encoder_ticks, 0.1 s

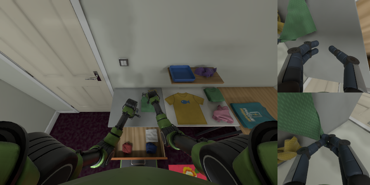R joints -13 15 72 -14 -61 -58, 667 -57 904, 53 53 -66, -9 81 58, 0, tips 0 -1 143, 12 3 146, -12 5 146. L joints -25 1 96 -1 -112 -6, 456 36 899, 35 -22 -91, -79 46 -41, 26, tips 0 22 146, 12 -21 146, -12 -21 146. Torso joints 762. Base. Head 0 55. Camera 106 0 1757, 57 0 -82, 0 -100 0
1904,2215,2868,1888,1351,1392,0,0,-1,143,12,3,146,-12,5,146,1759,2060,3135,2041,773,1985,26,0,22,146,12,-21,146,-12,-21,146,762,0,0,2048,2047,2673

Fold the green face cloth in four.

1929,2227,2853,1947,1354,1316,0,0,25,125,12,-19,133,-12,-18,133,1775,2077,3108,2126,774,2108,26,0,23,145,12,-21,146,-12,-22,146,762,0,0,2048,2047,2673
